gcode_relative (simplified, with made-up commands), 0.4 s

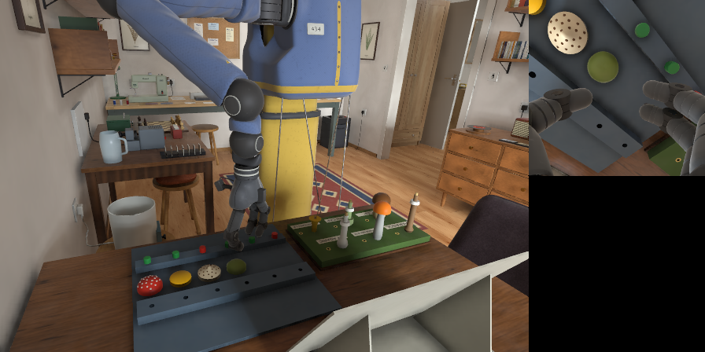R 641 -490 839, -1 2 -100, -67 74 2, 56, tips 0 -40 164, 15 39 166, -15 39 166. Base. Camera 1310 -721 1293, -86 35 -36, 37 93 3

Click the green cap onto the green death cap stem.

G91 G1 X3.7 Y-24.0 Z-28.2 A0.0 B0.0 C0.0 S56.1
